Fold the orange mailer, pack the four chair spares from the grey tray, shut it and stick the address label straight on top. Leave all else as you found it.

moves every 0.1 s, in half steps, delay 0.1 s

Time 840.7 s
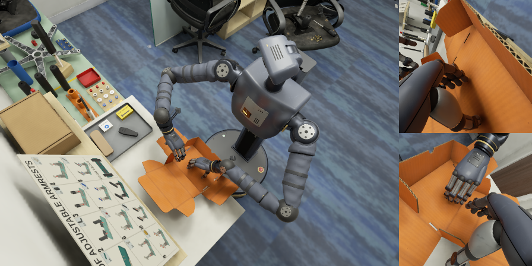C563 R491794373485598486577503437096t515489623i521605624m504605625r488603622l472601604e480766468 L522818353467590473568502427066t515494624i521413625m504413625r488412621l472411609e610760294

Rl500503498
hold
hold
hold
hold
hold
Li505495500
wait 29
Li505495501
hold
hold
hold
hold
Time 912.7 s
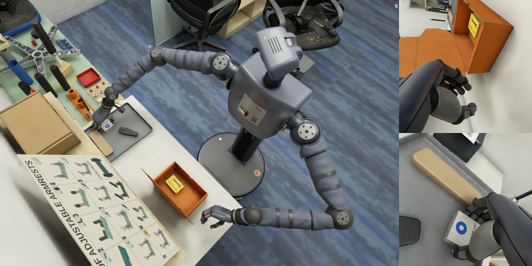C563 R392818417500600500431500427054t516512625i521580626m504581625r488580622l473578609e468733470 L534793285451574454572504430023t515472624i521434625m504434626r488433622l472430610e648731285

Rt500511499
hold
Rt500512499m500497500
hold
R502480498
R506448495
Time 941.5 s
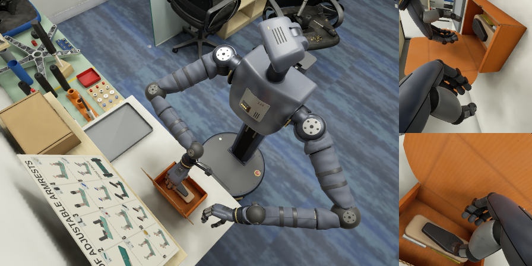C563 R498783328498600497430497429045t515517625i521577625m504577625r488577622l473579609e469724412 L534784285451574454572504430023t515472624i521434625m504434626r488433622l472430610e648721285

R503402486495500507500t500502500m500499500r500496500l500496500e494450484
R500404482495500507500t500506499i500496500m500497500r500494500l500494500e496454484
R496406476493500507500t500505500i500495500m500495500r500495500l500496500e498454484
R489412471493500507500t500504500i500495500r500495500l500496500e500454484 L496500504
R476424462493500507500t500503500i500495500m500495500l500496500 L478510522
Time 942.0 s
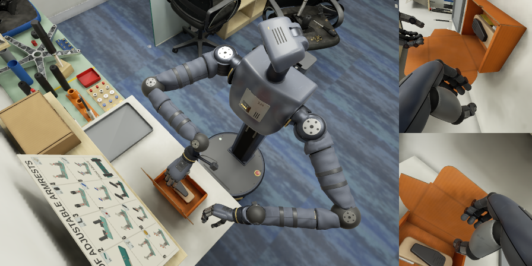C563 R497757322491599491431487429034t515523624i521571625m504572625r488570622l473573609e468711408 L533784286451574454572504430023t515472624i521434625m504434626r488433622l472430610e647722285

R465438453495500507500t500504500i500495500m500495500r500497500l500496500 L456524545
R452454441494500505500t500501500i500499500m500498500l500497500 L445528552
R447468437494500505500t500504499i500497499 L445528554
R466482459t499502500i500499500m500498500r500499500 L447528554e452572521
R489494487t500503500i500497500m500499500 L451526549e457574528
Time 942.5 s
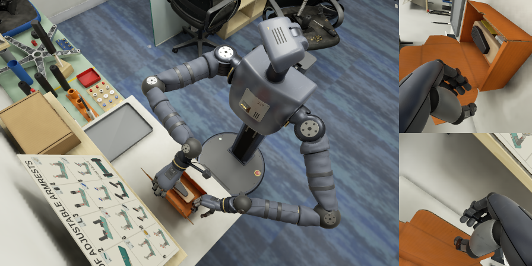C563 R486746308487598487431482430025t515527624i521566625m504568625r488567622l473569609e470706403 L520791299451574454572504430023t515472624i521434625m504434626r488433622l472430610e635738288

Rt500506499i500496500m500498500 L471514531e474548523
Rt500499500i501500500
Ri500502500 L500500500
hold
hold
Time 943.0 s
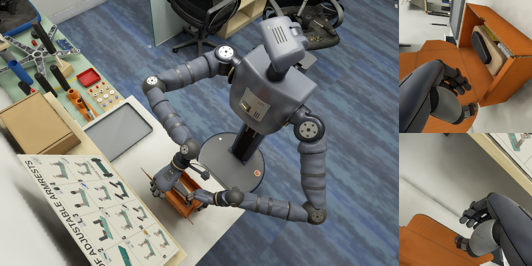C563 R486746308487598486431481430024t515528624i521566625m504566625r488567622l473569609e470706403 L516793303451574454572504430023t515472624i521434625m504434626r488433622l472430610e632745291

hold
R500518502t500502500i500499500r500499500l500499500 L502528500r500501500l500501500e503522514
R502538502t501508498i500496499m500498499r500498500l500498500 L502556500t500499500i500501500e502538524
R502548502t500503500i500498500m500499500 L500566500e498534520
R502544502t501511497i500494498m500496499 L500562498m500501500r500501500l500501500e494524517
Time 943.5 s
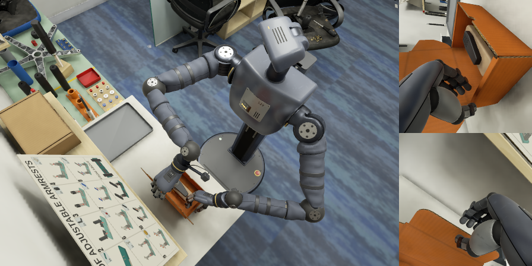C563 R486752308487598486431481430017t516532623i521564625m504565625r488565622l473567609e470710403 L516803303451574454572504430022t515472624i521435625m504434626r488434622l472431610e632750294

R502526502t499500500i500499500m501500500 L500556500
R502508502t501509498i500495499m500497500 L500548502t500499500l500501500
Rt499493502i500503501m500501501 L500538502
Ri500503501 L500532502m500501500r500501500l500501500
L500528502i500501500
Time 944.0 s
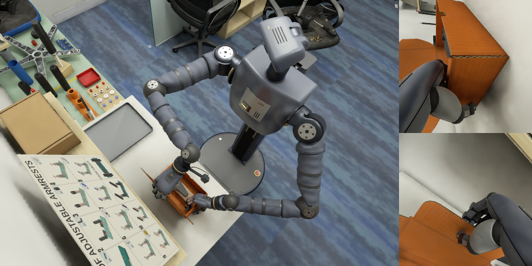C563 R487756308487598486431481430016t515532624i521563625m504564625r488565622l473567609e470712403 L516815303451574454572504430020t515471624i521436625m504435626r488435622l472432610e630755298

L498526502
L500520502
Rt500505500i500496500m500495500r500495500l500495500 Lt500495500i500504500m500506500r500505500l500506500
hold
Ri500495500m500495500r500494500l500495500 L504516496i500505500m500505500r500505500l500505500
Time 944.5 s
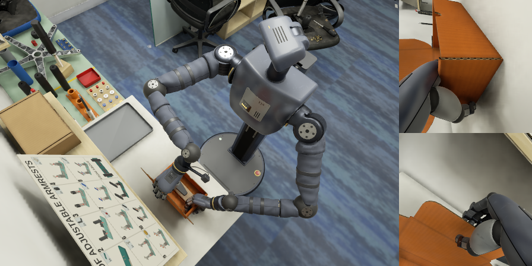C563 R487756308487598486431481430013t515533624i521561625m504561625r488561622l473563609e470711403 L515817304452575456571505430013t515468625i521439625m504440626r488439622l472437610e629755298

Rt500504500i500495500m500495500r500494500l500494500 L504516496494500501500t500497499i500501499m500501499r500506500l500505500
Rt500504500i500495500m500495500r500494500l500495500 Lt501487496i500505498m500502498
Rt500504500i500495500m500495500r500494500l500494500 Lt502478491i499509496m500504497
Rt500504500i500495500m500495500r500495500l500494500 Lt503472487i499512495m500506497
Rt500501500i500497500m500499500r500499499l500494500 Lt503472487r500505498
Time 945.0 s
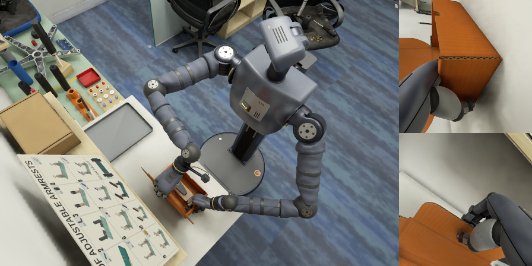C563 R487755308487598486431481430002t515537625i521554626m504553626r488553622l472556610e470711403 L516817303453576455572504430004t515464623i520445623m504444623r488443622l472442610e629755298

Rt502517493i500492496m500497497r500496498l501498499 Li500511496m501506498l500502500
Rt505533483i499485492m501493495r501495498l501496499 Lt503474488
Rt507542474i498480488m501490494r501494497l501496498 Lt503476490i500509497m501505499
Rt506540476r501493497 Lt503479492i499507497m500503499l501501499
Rt506540476i497480489m500490495l501495498 Lt502483494i499505498m500502499r501504499
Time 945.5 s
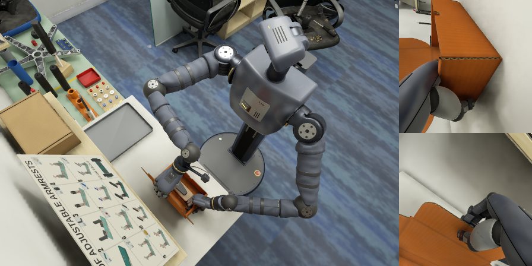C563 R487756309487598487432481429000t515540623i522551624m504552624r488552621l472554610e470711403 L516817303452576455571503430004t515464624i521445624m504444624r487444622l472443610e629755298

Rr501494497l502496499 Lt502486495i500503499m500501499r501503499
Lt501488496i500502499
R498500498l502496499 Lt501489497i500501500m500501500
hold
Lt501487496i500503499
R500500498498502500500 Lt501488496l499500500
R507502505489504511500 Lt501489496i500502499
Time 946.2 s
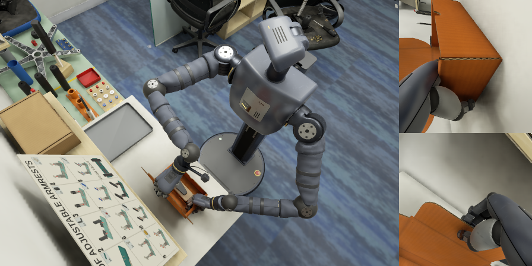C563 R487756309487598486432481429000t515540624i521551624m503552624r488552621l472554610e470712404 L515817303452576455571504430005t515465624i521445624m504444624r488444622l472443609e629755297

R514502515480504520500e495506511 Lt501490496
R518504518474502525500e497510508 Ll500501500
R518504516472502525500 Lt502487496i500504499m500502499
R520504516474502525500 Lt502483494i500506498m500503498
R518506516474502525500 Lt502481493m500504498r500504498
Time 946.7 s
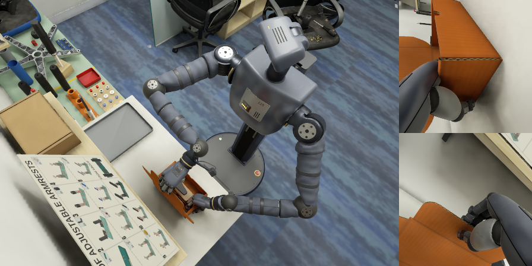C563 R490756312468589468438455436000t515539624i521551624m503552624r488552621l472555610e469715406 L515817303452576455571504430005t515465624i521445624m504444624r488444622l472443609e629755297

R518508516472502525500l502494498 Li500507497
R518510514472502525500e509528493 L504514498496500502500t502482494i499506498
R516512515474502525500e513522487 Ll501502500
R515514513474502525500 Lt502483494r501503499
R515516513472504525500 Lt502485495i500505498m500503499
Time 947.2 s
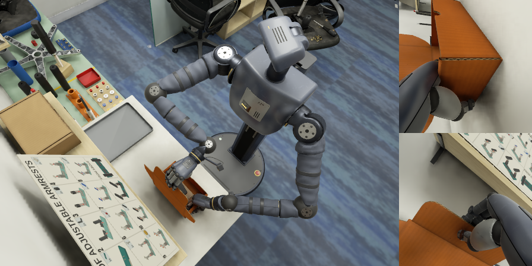C563 R494757317450569448452428450000t514539624i521552624m503552624r488553621l471556610e471722405 L515817303452576455571504430005t515464624i520445624m504444624r487444622l472443610e629755297

R515520513472504525500 Lt502488496i500504499
R513526511472502525500 Lt502489497i500503499m500502500l500501499
R511534511472502525500e524562500 Lt502490497i500502499r500503499
R509544509476502521500e527574509 Lt501491497r500502499
R505552508482502516500t504530485i498484492m502492496r501495498l502495498e526570516 Lt501493498i500501500m500501499
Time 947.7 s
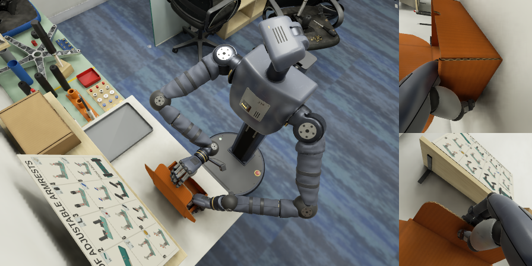C563 R498761320436541435472409470000t514540623i521552624m503552624r488553621l472554610e476735404 L515817304452575455571504430005t515465624i520445624m504444625r488444622l472443609e629755297

R499552508t501511496i499495498m501497499r500498499l501500500e520560522 Ll501500500
R493550509t500499500i499501500m500501500r500501500l499504501e513550531
R487546507507502493500t499498500i500502500m499502500r500503501l499507501e508540535 Li500502499l500500501
R481546506515502486500t499500499i500499499m500499499r500501500l499503501e502532538 Lt501492498i500503499m500503499l499500500
R478544500518502484500t499501499i500499499m500498498r500501500l500503500 Ll499501500
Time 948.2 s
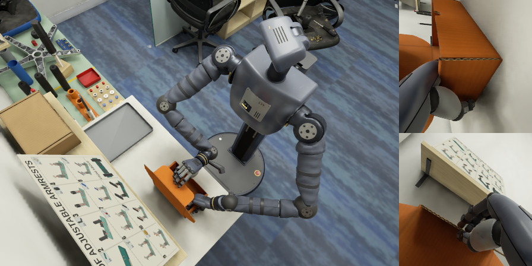C563 R499770322435536433475407474008t515535624i522557626m502559626r488555622l472557610e480747411 L516817303452576455571504430006t515465624i521444624m504443624r487443622l472442610e629755297

R480544496518502482500t500498499i499503499m500501498r500505500l500508500 Lt502491497l500502499
R483534496515502486500t500493499i499511499m501507498r500511499l500512499 Lt502492498
R490518499507500493500t501498499i499506499m502499497r500508499l501506499
R500490504496500504500t500492500i498512499m502506498r500510500l501508499 Lt501493498i500502499
R507468509489500511500t500496500i499506500m502504499r500506500l500506500 Lr500502499l501500500
